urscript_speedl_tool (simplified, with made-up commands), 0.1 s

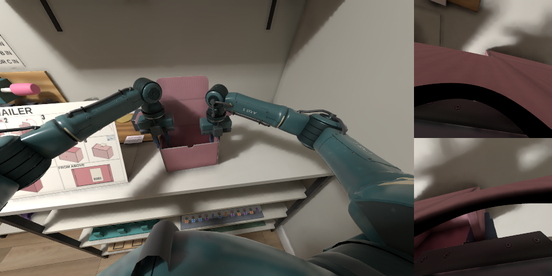R 30 398 416, -1 100 0, 98 1 19, 9. L -168 367 384, 0 100 0, 98 0 19, 27. Base. Head -15 41. Camera 1291, 0 66 75, 100 0 0

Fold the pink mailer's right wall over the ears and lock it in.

right: speedl(in_tool([-0.001, 0.003, 0.004, 0.00, 0.00, 0.00]), a=5)
right: rq_move(237)
left: speedl(in_tool([0.000, 0.000, 0.000, 0.00, 0.00, 0.00]), a=5)
left: rq_move(192)
set_base([0.000, 0.000, 0.00])
set_head([0.00, 0.00])
